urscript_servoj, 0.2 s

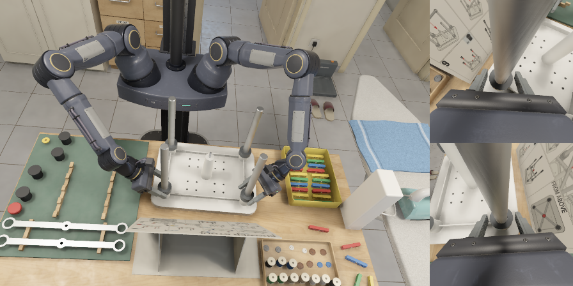R joints 18 68 32 82 -8 35 -88, 545 4 80, 1 71 -71, 100 -1 0, 60. L joints 36 53 8 79 29 49 -121, 555 303 79, 29 -65 -70, -91 -41 0, 60. Torso joints 581. Base. Camera 1086 65 1061, -61 10 -79, 0 99 13
servoj([0.3195, 1.1949, 0.5572, 1.4261, -0.1392, 0.6156, -1.5392]) # right
rq_move(115) # right
servoj([0.6348, 0.9289, 0.1361, 1.3759, 0.5136, 0.8498, -2.1082]) # left
rq_move(115) # left
set_torso([0.581])
set_base([0.000, 0.000, 0.0000])

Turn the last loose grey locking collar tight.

servoj([0.2481, 1.3319, 0.6033, 1.0926, -0.2322, 1.0994, -1.7824]) # right
rq_move(147) # right
servoj([0.7456, 0.8439, 0.2822, 1.6606, 0.7787, 0.3994, -2.1160]) # left
rq_move(145) # left
set_base([0.000, 0.000, 0.0002])
